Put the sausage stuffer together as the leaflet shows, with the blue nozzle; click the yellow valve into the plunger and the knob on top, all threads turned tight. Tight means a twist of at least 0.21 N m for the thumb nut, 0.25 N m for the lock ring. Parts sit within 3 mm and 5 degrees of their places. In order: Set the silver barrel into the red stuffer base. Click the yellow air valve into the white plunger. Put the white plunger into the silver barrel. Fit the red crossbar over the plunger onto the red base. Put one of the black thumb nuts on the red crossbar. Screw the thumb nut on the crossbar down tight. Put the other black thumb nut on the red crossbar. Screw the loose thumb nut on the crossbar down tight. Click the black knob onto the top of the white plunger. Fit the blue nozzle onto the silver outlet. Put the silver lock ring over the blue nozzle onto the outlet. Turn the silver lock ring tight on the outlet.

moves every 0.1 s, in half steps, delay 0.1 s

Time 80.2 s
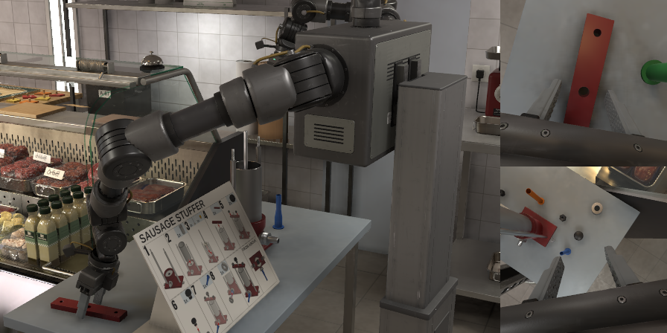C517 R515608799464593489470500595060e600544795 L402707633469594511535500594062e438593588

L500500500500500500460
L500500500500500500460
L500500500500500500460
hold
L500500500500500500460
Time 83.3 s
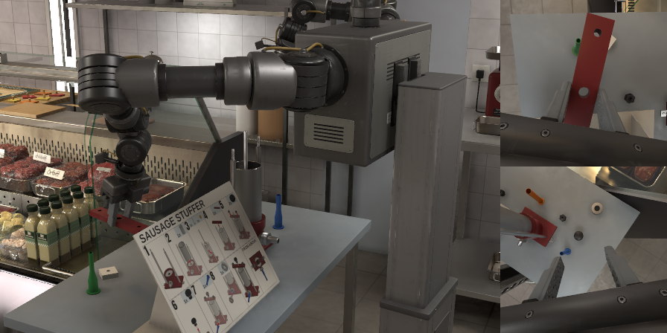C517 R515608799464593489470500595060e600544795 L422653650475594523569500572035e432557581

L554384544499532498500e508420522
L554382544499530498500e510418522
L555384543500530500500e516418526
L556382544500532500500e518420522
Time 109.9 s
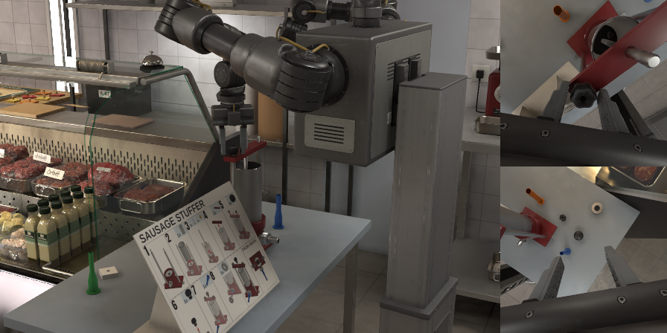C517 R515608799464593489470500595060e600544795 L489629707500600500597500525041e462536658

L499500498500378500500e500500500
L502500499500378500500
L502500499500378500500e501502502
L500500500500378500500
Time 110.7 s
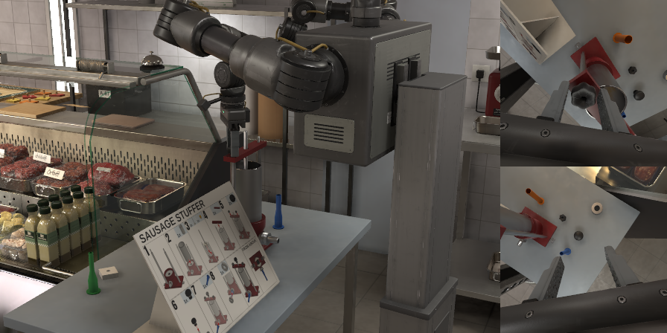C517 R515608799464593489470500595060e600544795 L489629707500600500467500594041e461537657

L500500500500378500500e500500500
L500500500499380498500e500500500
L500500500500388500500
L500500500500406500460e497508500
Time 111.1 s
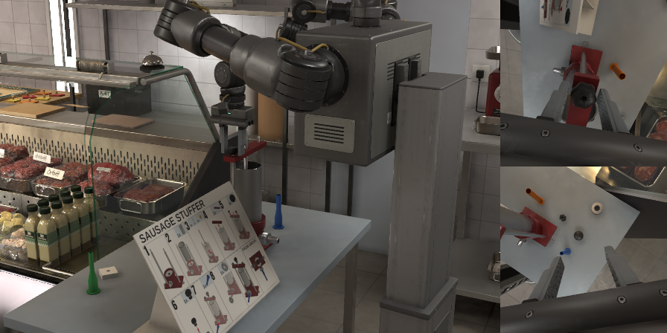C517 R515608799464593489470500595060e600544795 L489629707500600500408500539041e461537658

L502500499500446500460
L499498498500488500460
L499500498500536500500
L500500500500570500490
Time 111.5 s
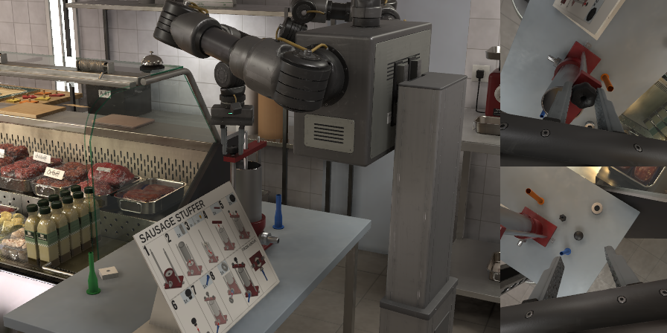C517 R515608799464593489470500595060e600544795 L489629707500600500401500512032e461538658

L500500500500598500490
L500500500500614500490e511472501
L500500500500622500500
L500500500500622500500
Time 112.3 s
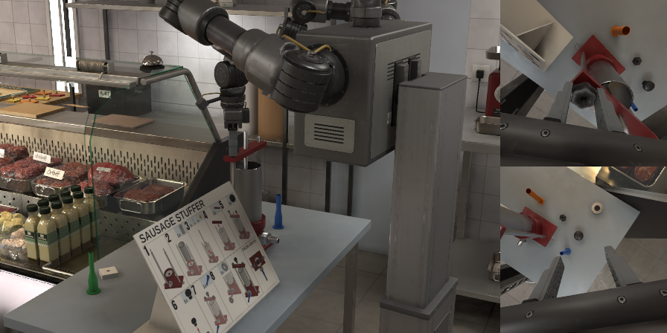C517 R515608799464593489470500595060e600544795 L489629707500600500495500600031e465530658

L500500500500622500500
L500500500500622500500
L500500500500622500500
L500500500500622500500e510488502
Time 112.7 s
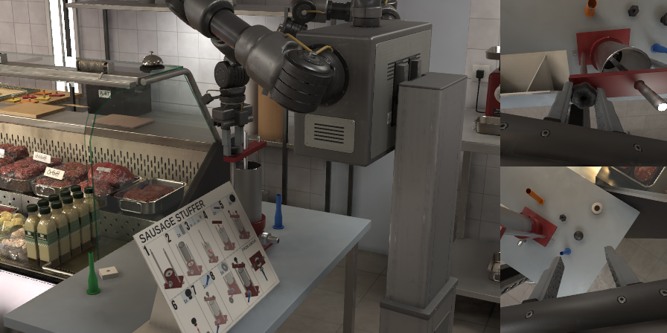C517 R515608799464593489470500595060e600544795 L489629707500600500570500571031e468525659

L500500500500624500500e503498500
L500500500500624500500e500500500
L500500500500622500500e496504498
L500500500500622500500
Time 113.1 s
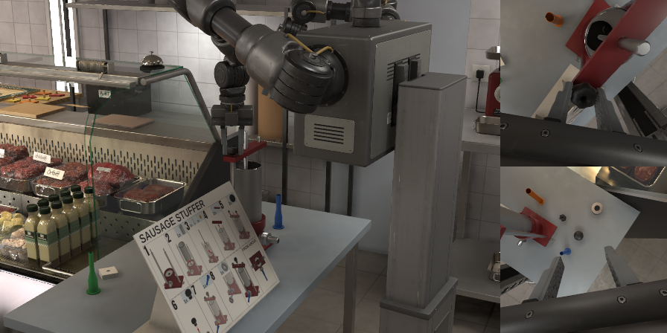C517 R515608799464593489470500595060e600544795 L489629707500600500600500495031e470523659

L500500500500624500500e497504500
L500500500501624502500
L500500500500622500500e496504498
L500500500500622500500
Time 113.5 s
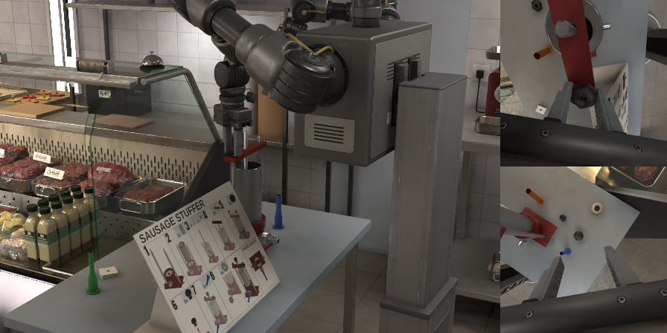C517 R515608799464593489470500595060e600544795 L489629707500600500564500423031e470523659

L500500500500622500500e496504498
L500500500500622500500
L500500500500610500500
L500500500500594500500
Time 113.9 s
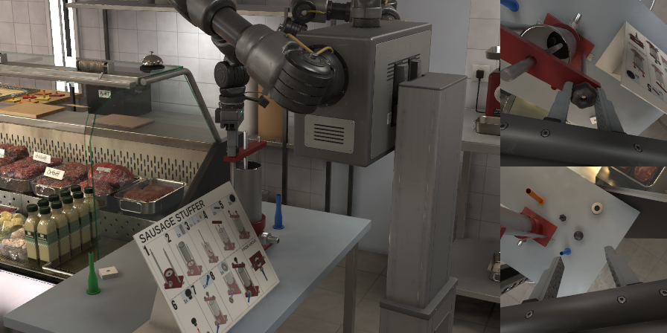C517 R515608799464593489470500595060e600544795 L489630707500600500477500403031e470523659

L500500500500558500500
L500500500500526500500
hold
hold
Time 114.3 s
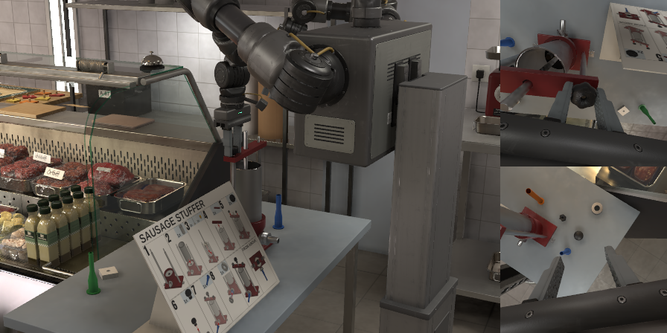C517 R515608799464593489470500595060e600544795 L489630707500600500445500417031e472521660

L500500500500496500510
L500500500500486500500
L500500500500458500500
L499500498500428500500
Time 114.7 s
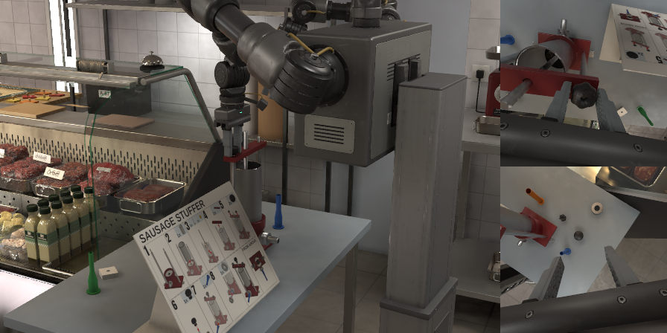C517 R515608799464593489470500595060e600544795 L489630707500600500450500413041e472521660

L499500498500402500500
L499500498500386500500
L500500497500380500500
L500500500500378500500
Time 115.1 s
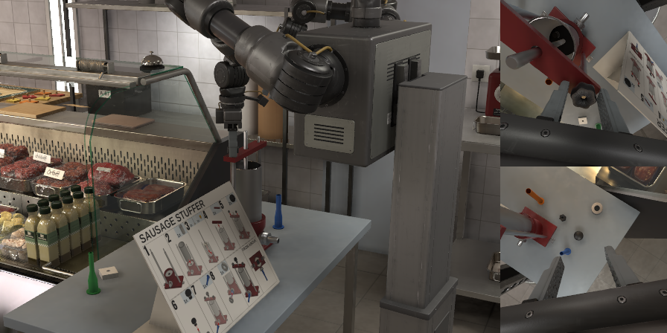C517 R515608799464593489470500595060e600544795 L489630707500600500505500400041e468525659

L500500500500376500500
L500500500500378500500
L502500499501380502500
L502500499500380500500
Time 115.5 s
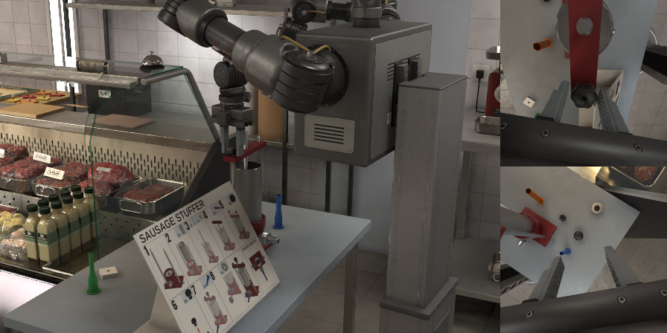C517 R515608799464593489470500595060e600544795 L489629707500600500578500437041e464531658

L500500500500376500500e489522499
L499500498500378500500
L499500498500378500500
L502500499500378500500e496516501
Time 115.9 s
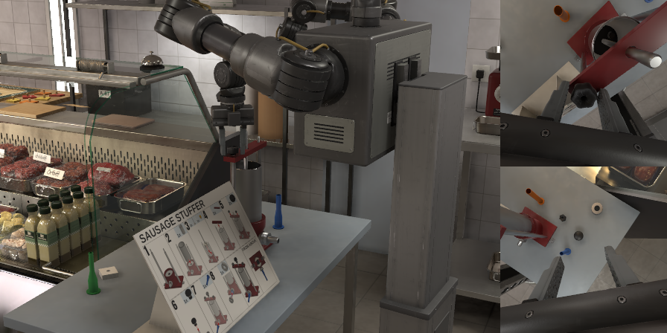C517 R515608799464593489470500595060e600544795 L489629707500600500597500525041e462536658

L500500500500378500500e501502502
L500500500500378500500e501502502
L502500499500378500500e500500500
L502500499500378500500e500500500
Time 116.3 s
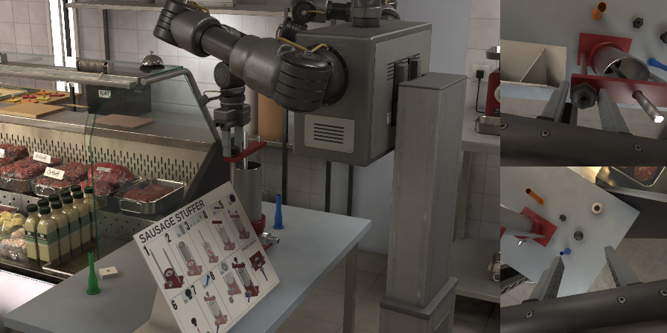C517 R515608799464593489470500595060e600544795 L489630707500600500547500588041e461538657

L500500500500378500500e504494502
L500500500500378500500e500500500
L500498500500378500500e500498500
L502500499500376500500e499498498
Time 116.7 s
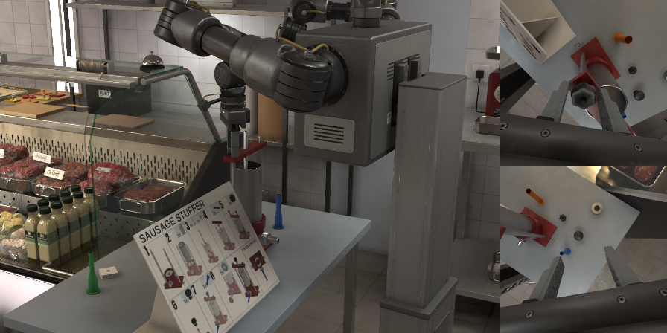C517 R515608799464593489470500595060e600544795 L489630707500600500466500594041e461537658

L500500500500378500500e500500500
L500500500500382500500e500500500
L500498500502390499500e496506498
L500500497502406499460
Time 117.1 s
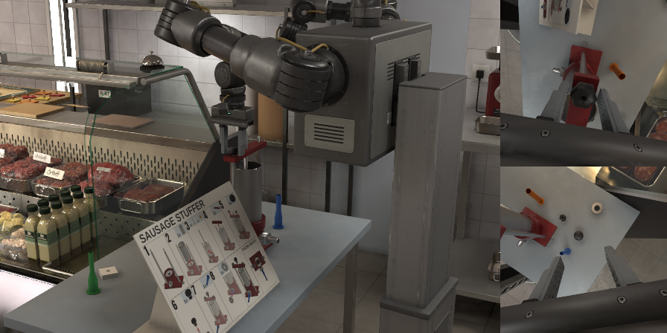C517 R515608799464593489470500595060e600544795 L489629707499600500408499540041e461537658

L500500497499444498460
L499500498500488500462
L500500500500536500500
L500500500500572500500e508478501
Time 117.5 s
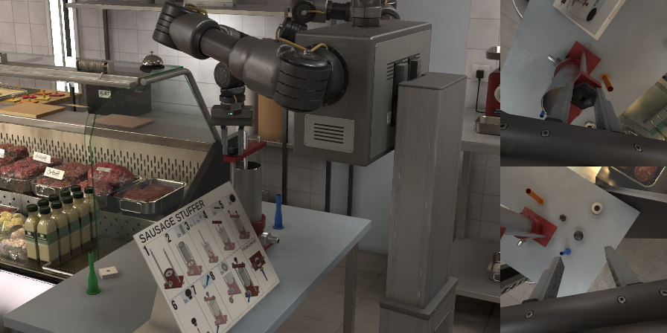C517 R515608799464593489470500595060e600544795 L489630707500600500401500512029e460539657

L500500500500598500500
L500500500500614500500
L500500500500620500500
L500500500500622500500e517470505
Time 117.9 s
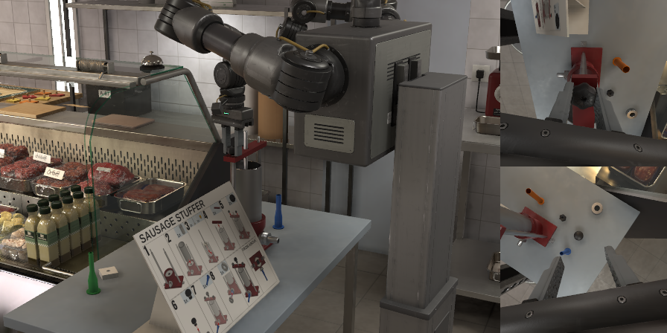C517 R515608799464593489470500595060e600544795 L489630707500600500423500564029e462535657

L500500500500622500500
L502500499500622500500
L502500499500622500500
L502500499500624500500e522470505
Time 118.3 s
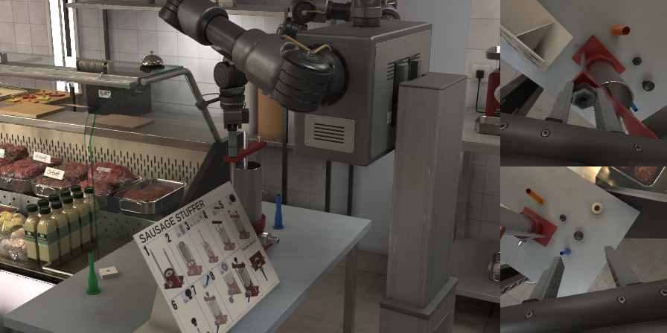C517 R515608799464593489470500595060e600544795 L489630707500600500505500600029e465530658

L502500499501622502500
L502500499501622502500
L502500499500622500500e513484503
L502500499500622500500e507492502
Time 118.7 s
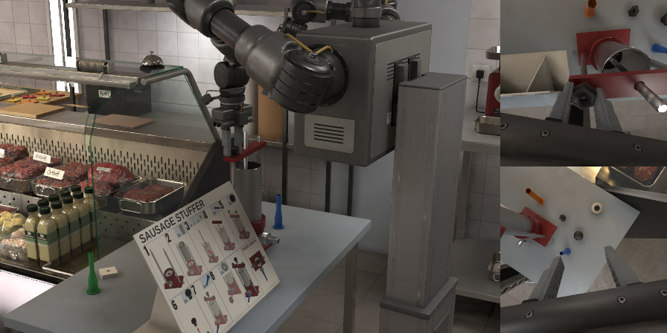C517 R515608799464593489470500595060e600544795 L489630707500600500570500571029e469524659

L500500497500622500500e497502500
L500500497500624500500
L500500497500624500500e496504498
L500500497500622500500
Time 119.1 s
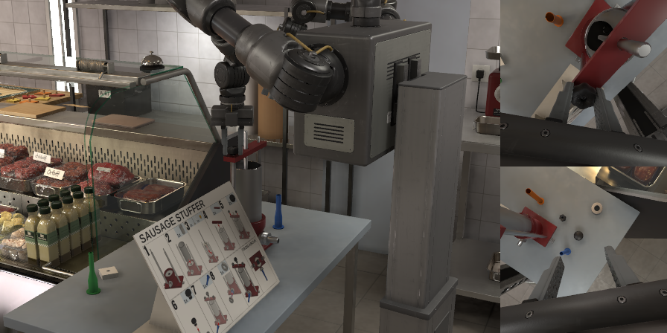C517 R515608799464593489470500595060e600544795 L489630707500600500600500496029e470523659

L500500497500622500500e496504498
L499500498500624500500
L499500498500622500500e496504498
L499500498500620500500
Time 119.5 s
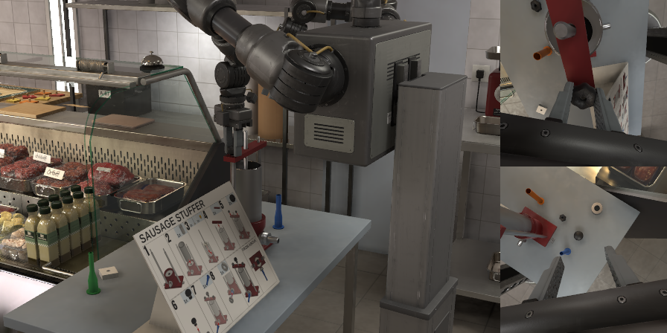C517 R515608799464593489470500595060e600544795 L489630707500600500563500423029e470523660

L499500498500622500500e493506498
L499500498500620500500
L499500498500612500500
L499500498500594500500
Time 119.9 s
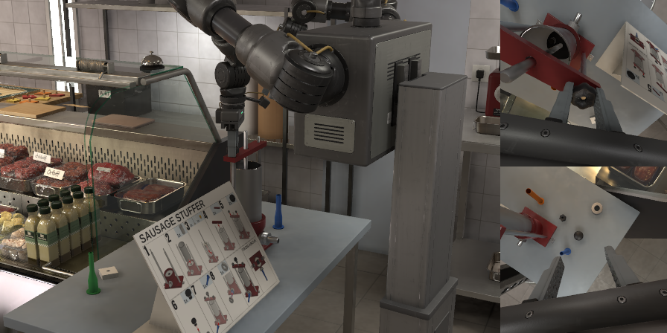C517 R515608799464593489470500595060e600544795 L489630707500600500477500403029e470523659

L499500498500558500500
L499500498500526500500
hold
hold
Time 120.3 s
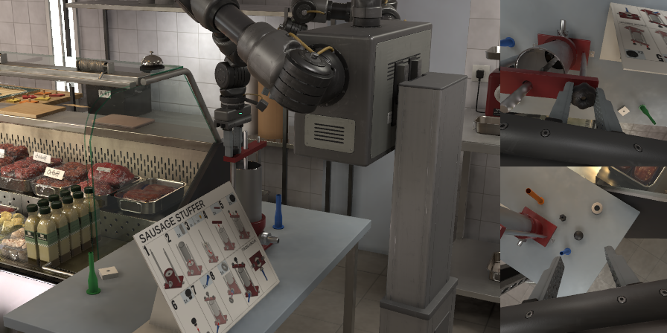C517 R515608799464593489470500595060e600544795 L489630707500600500445500417029e472521660

hold
L500500500500494500512
L500500500500486500500
L500500500500458500500
L499500498500428500500
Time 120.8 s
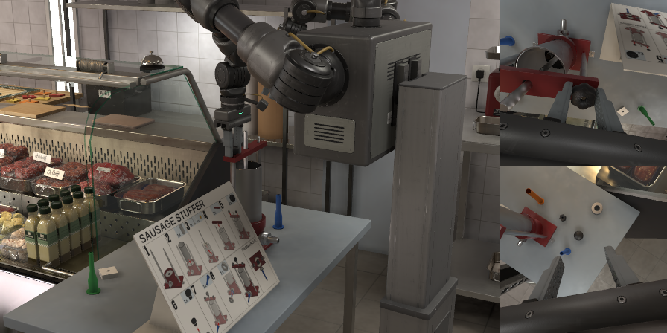C517 R515608799464593489470500595060e600544795 L489630707500600500447500415032e472521660

L500500500500402500500
L500500500500386500500
L500500500500378500500
L499500498500378500500
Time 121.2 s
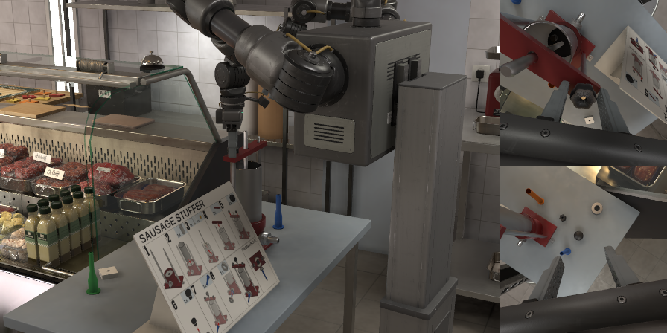C517 R515608799464593489470500595060e600544795 L489630707500600500495500400041e468525659

L500500500500378500500
L500500500500378500500
L500498500500378500500e486522496
L502500499500378500500
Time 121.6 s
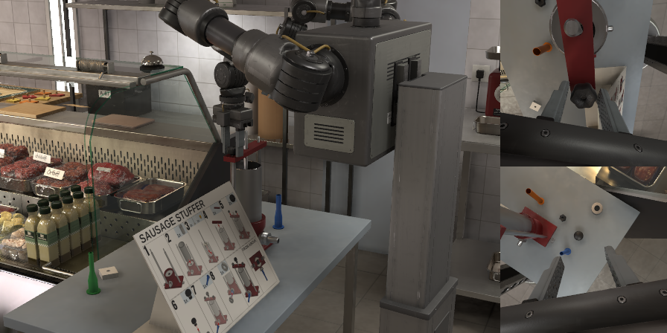C517 R515608799464593489470500595060e600544795 L489630707500600500578500437041e464531658

L500500500501378502500
L499500498500380500500
L499500498500378500500
L500500500500376500500e494512499
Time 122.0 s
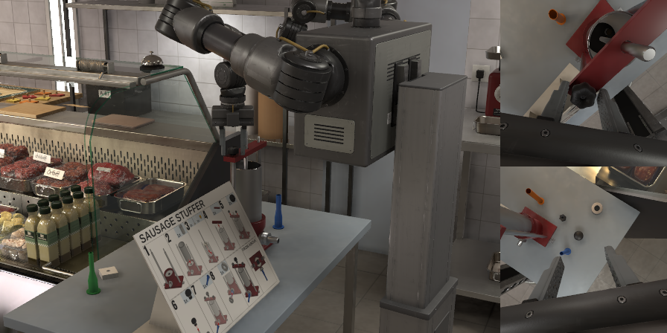C517 R515608799464593489470500595060e600544795 L489630707500600500599500514041e462536658

L500500500500378500500e501498502
L502500499500378500500e501498502
L502500499500378500500e500500500
L502500499500378500500e500502500
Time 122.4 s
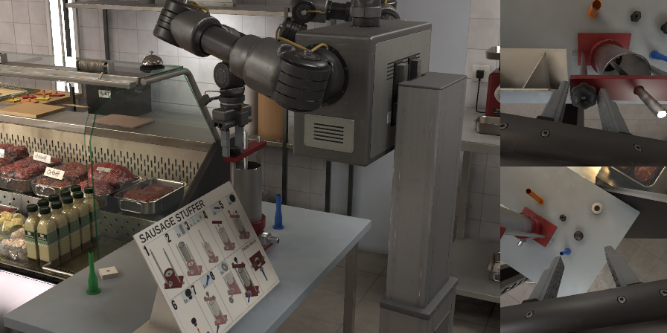C517 R515608799464593489470500595060e600544795 L489630707500600500556500583041e461538657

L500500500500378500500e503494500
L500500500500378500500
L499498498500378500500e500498500
L499500498500378500500e500498500
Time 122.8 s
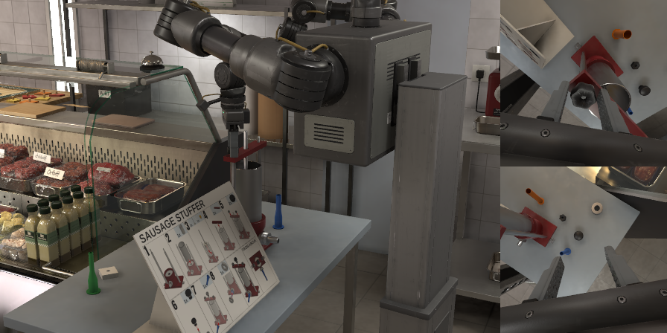C517 R515608799464593489470500595060e600544795 L489630707500600500477500597041e461538658

L499500498500378500500e500500500
L502500499500380500500e499500498
L500500500502388499500e499502498
L500500500500406500460
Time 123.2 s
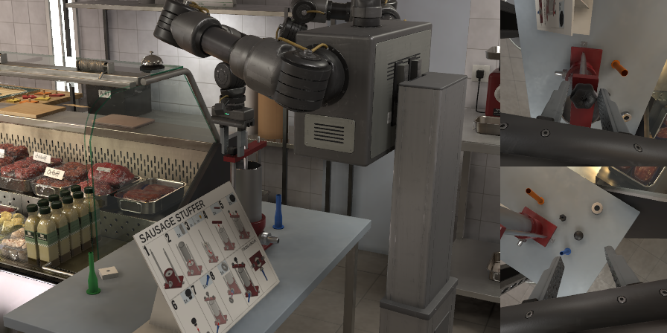C517 R515608799464593489470500595060e600544795 L489630707500600500418500557041e461538658

L500500500499446498460
L500498500500488500462
L500500500500536500500
L500500500500572500500
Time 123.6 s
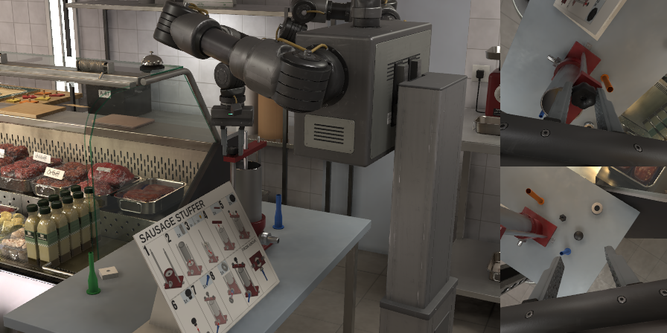C517 R515608799464593489470500595060e600544795 L489630707500600500400500508031e461539658

L500500500500600500500e508476501
L500500500500614500500
L500500500500620500500
L500500500500622500500e514470501
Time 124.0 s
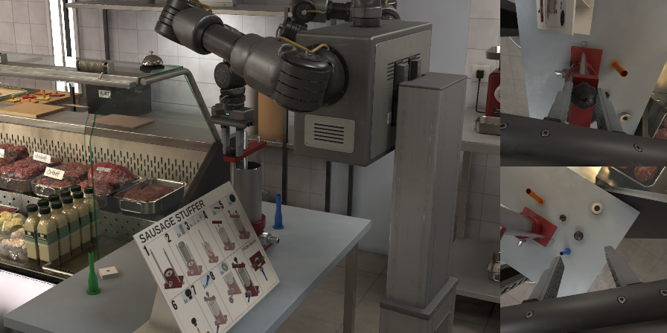C517 R515608799464593489470500595060e600544795 L489630707500600500423500564031e462535658

L500500500500622500500
L500500500500622500500
L500500500500622500500
L500500500500622500500e519472505
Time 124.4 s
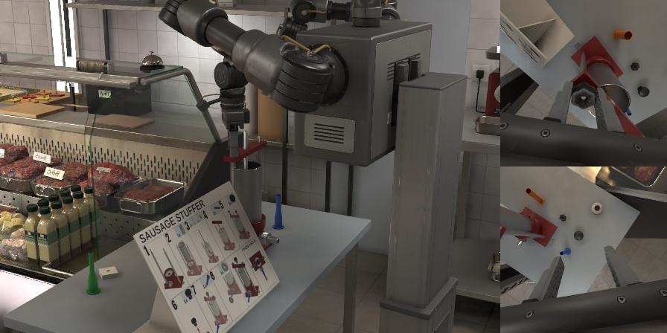C517 R515608799464593489470500595060e600544795 L489630707500600500484500599031e465530658

L500500500500622500500
L500500500500622500500
L500500500500624500500e511484501
L500500500500624500500
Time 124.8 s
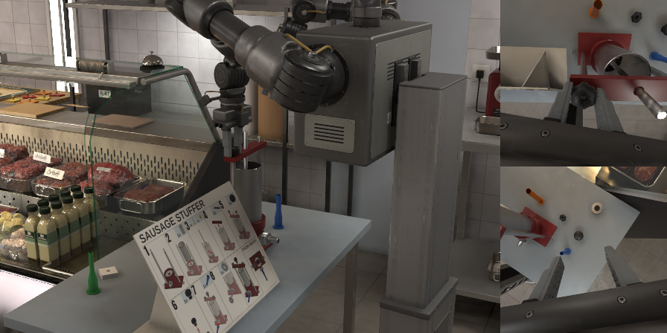C517 R515608799464593489470500595060e600544795 L489630707500600500570500571031e468525659

L500500500500622500500e500500500
L500500500500620500500
L499500498500620500500e496504498
L499500498501622502500
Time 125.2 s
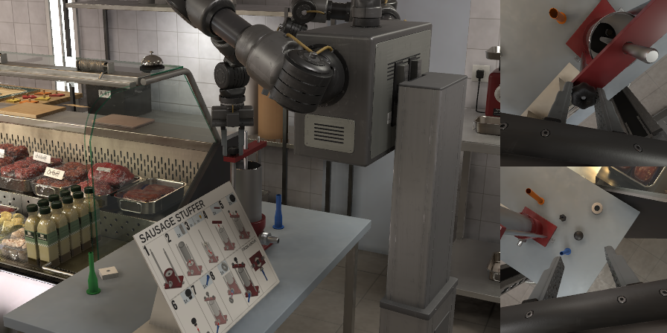C517 R515608799464593489470500595060e600544795 L489630707500600500600500496031e469524659

L499500498500624500500e496504498
L500500500500622500500
L500500500500620500500e497504500
L500500500500622500500e497502500
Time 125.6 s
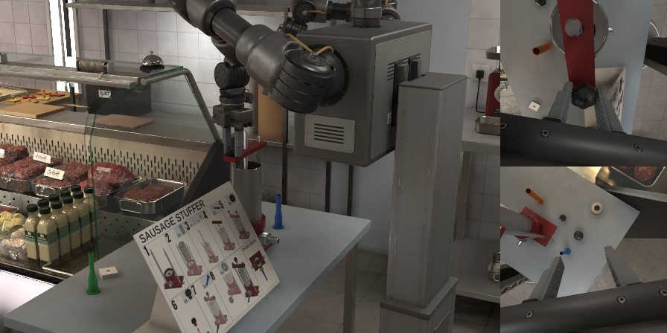C517 R515608799464593489470500595060e600544795 L489630707500600500564500423031e470524659

L500500500500622500500e493504498
L500500500500622500500
L500500500500612500500
L500500500500594500500
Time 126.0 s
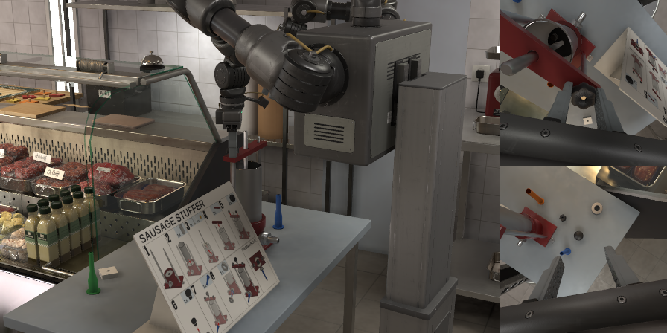C517 R515608799464593489470500595060e600544795 L489630707500600500497500400031e470524660

L500500500500560500500
hold
hold
hold
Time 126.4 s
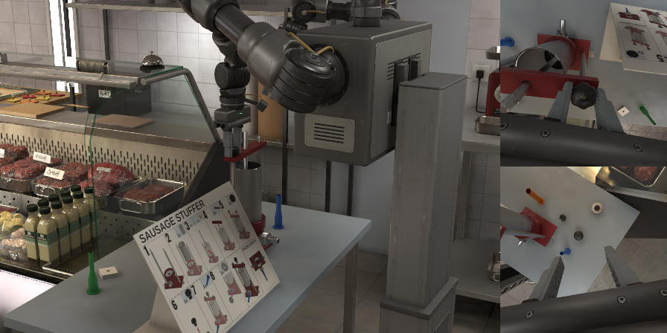C517 R515608799464593489470500595060e600544795 L489630707500600500445500416031e472521660

L500498500500496500510
L500498500500488500500
L500498500500460500500
L500500500500428500500
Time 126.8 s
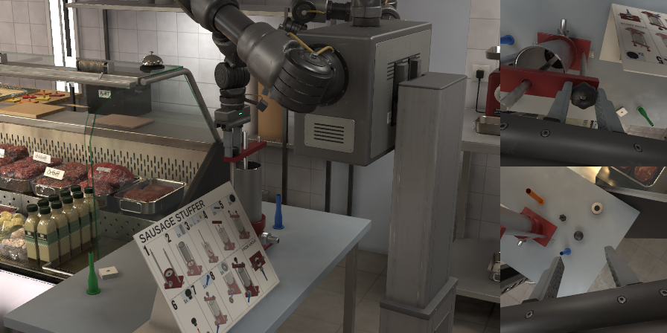C517 R515608799464593489470500595060e600544795 L489630707500600500448500415032e472521660

L499500498500402500500
L499500498500386500500
L499500498500378500500
L499500498500378500500
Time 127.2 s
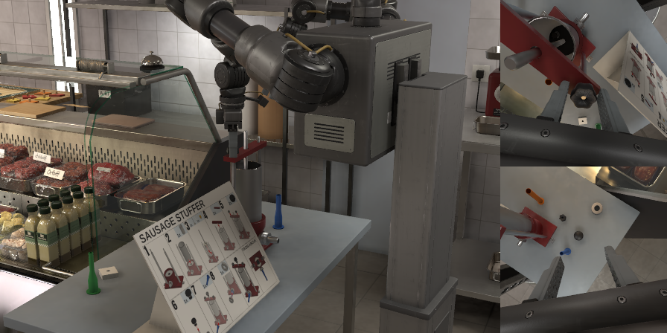C517 R515608799464593489470500595060e600544795 L489630707500600500516500401041e468525659

L502500499500380500500
L502500499500378500500
L500500500501376502500
L500500500500378500500e487524497
